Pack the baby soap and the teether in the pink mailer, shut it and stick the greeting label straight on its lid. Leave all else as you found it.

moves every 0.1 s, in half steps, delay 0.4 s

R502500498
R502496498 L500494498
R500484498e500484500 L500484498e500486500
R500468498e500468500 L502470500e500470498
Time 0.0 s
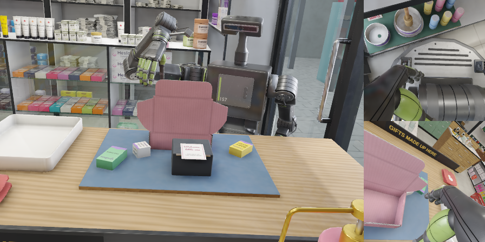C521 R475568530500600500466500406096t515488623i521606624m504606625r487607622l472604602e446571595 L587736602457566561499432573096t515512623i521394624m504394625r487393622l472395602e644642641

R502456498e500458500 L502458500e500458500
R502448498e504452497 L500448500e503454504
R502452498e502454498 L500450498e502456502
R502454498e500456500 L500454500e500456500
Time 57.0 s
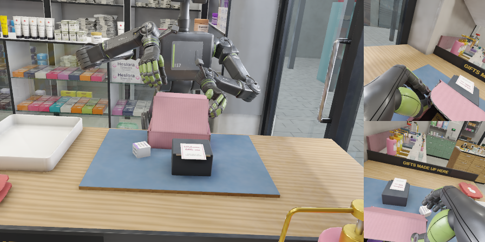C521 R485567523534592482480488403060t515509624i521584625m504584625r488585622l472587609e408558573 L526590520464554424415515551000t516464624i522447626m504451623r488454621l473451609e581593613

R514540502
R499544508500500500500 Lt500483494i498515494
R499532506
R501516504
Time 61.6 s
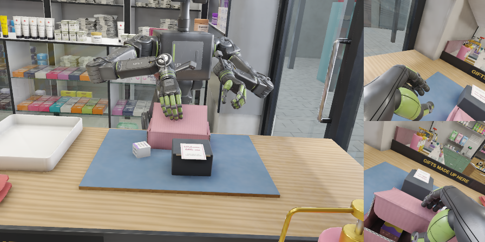C521 R498597519525594477498476403056t515512625i521580625m504585625r488584622l472579609e413571572 L545583530463555425415514551020t515471625i521435626m504436625r487435621l473434609e598590622

hold
hold
R502506514504500499500t500506500i500501500m500496500r499500500l500501500
R501500524502500500500t500499500i500508500m500501500r500505500l500505500
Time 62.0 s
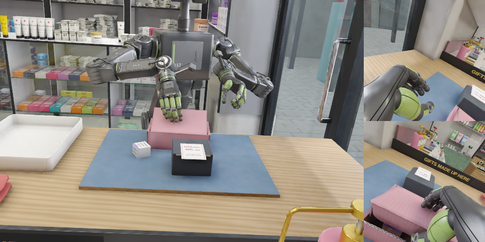C521 R498599520526594477498477403056t515511625i521578625m504585625r488585621l472578609e412572573 L545583530463555425415514551020t515471625i521435626m504436625r487435621l473434609e598590622

R501496526t500491500i500514500m500506500r500507500l500513499
R501496524t500489500i500514500m500507500r500507500l501514498
R502496518504500499500t500490500m500506500r500506500
R501496510506500499500m500504500
R501500506512500500500t500498500l500502499
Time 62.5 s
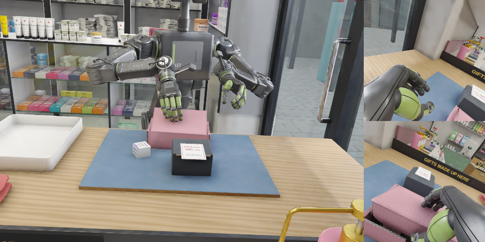C521 R498599522525594477499476403060t515510625i521581626m504588625r488588621l472580609e412573573 L545583529463555425415514551020t515471625i521435626m504436625r487435621l473434609e598590622

R500504502516500500500m499500500
R502510502522500499500t500501500
R502516500528500500500m499497501e507492493
R500516498530500500500l500500501e513488490
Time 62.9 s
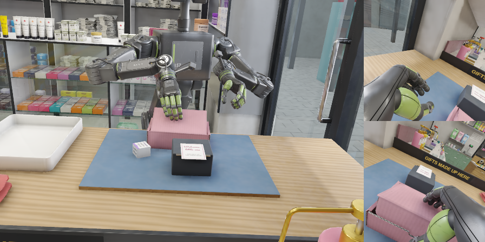C521 R498599525526595480498480402083t515498625i521595626m504597625r488596621l473594607e412572573 L545583530463555425415514551020t515471625i521435626m504436625r487435621l473434609e598590622

R500514498528500498500m500497501
R500512500522500499500
R500508500516500500500r499499501l499502500
Rm499497501
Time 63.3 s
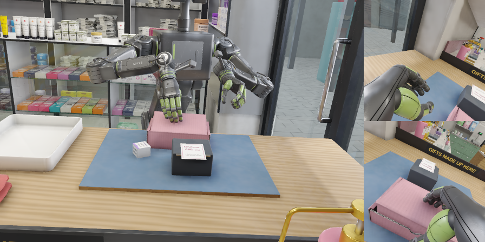C521 R498600525526597495498496400082t515499625i521595626m504597625r488596621l473595607e413570572 L545583530463555425415514551020t515471625i521435626m504436625r487435621l473434609e598590622

hold
Rm499497500l500501500
hold
R501508504 L494494503
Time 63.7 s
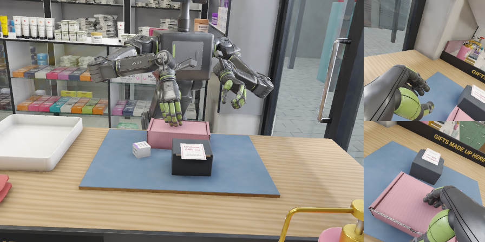C521 R498601525526596507498508400082t515499625i521595626m504596625r488596621l472596607e415570571 L545583530463555425415514551020t515471625i521435626m504436625r487435621l473434609e598590622

R501484504m500498500 L469478506
R501460504m501500500r499499500 L437460510
R500446502m501501500 L417448515e441476447
R499452504m500502500r500500499 L410444518e432468445
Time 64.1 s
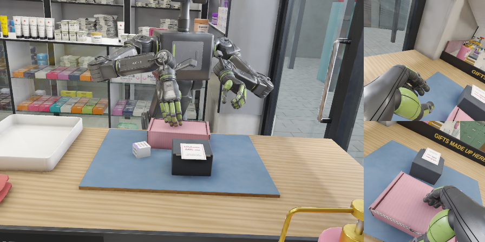C521 R498601525526596507498508400081t515499625i521595626m504595625r488596622l472596607e415570571 L545583530463555425415514551020t515471625i521435626m504436625r487435621l473434609e598590622

R501472504 L409442516e426466447
Rm500501500 L413444516e423468454
L431454513e435470464
L451466511e452476476
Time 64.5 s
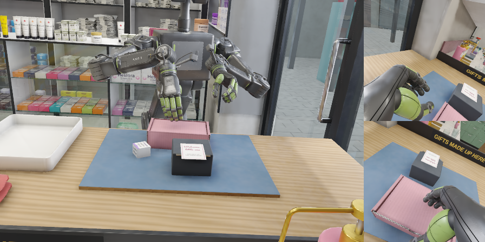C521 R498593525526596509498510401081t515499625i521595626m504594625r487595622l472597606e416566570 L531574531463555425415514551020t515471625i521435626m504436625r487435621l472434609e586586611

L475482507
hold
hold
hold
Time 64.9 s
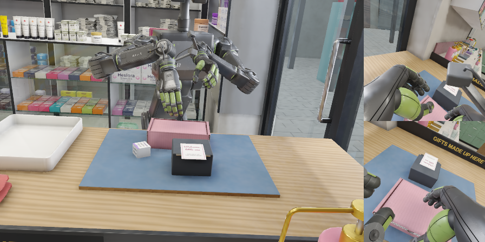C521 R498591525526596509498510401081t515499625i521595626m504595625r487595621l472597606e416566569 L515565534464555425415514551020t515471625i521435626m504436625r487435621l473434609e574581604

B501501501
B506504506
B516510516
B528518528
